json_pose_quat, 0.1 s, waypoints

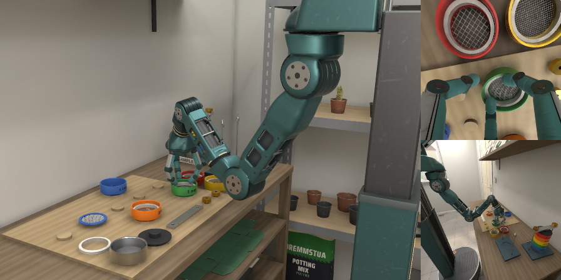R 502 -140 47, 0 0 -100, -75 66 0, 42, tips 0 -29 153, 25 15 152, -25 15 152. Base. Camera -184 979 509, 45 -86 -25, -88 -47 2
{"arm": {"position": [0.502, -0.140, 0.047], "rotation": [0.001, 0.414, -0.910, -0.001], "gripper": 0.042, "thumb": [0.000, -0.029, 0.153], "index": [0.025, 0.015, 0.152], "middle": [-0.025, 0.015, 0.152]}, "base": [0.000, 0.000, 0.000]}

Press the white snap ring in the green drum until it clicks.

{"arm": {"position": [0.502, -0.140, 0.030], "rotation": [0.002, 0.418, -0.908, -0.001], "thumb": [0.000, -0.030, 0.153], "index": [0.026, 0.014, 0.152], "middle": [-0.026, 0.015, 0.152]}, "base": [0.000, 0.000, 0.001]}
